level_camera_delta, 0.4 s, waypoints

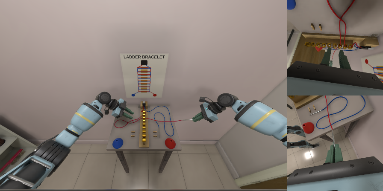R 331 516 374, -47 88 8, 20 1 98, 3. L -83 511 404, 70 71 -1, 13 -11 99, 25. Base. Head 0 40. Camera 621, 0 64 77, 100 0 0

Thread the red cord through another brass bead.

R615475473497510484497 L500500500500500500500
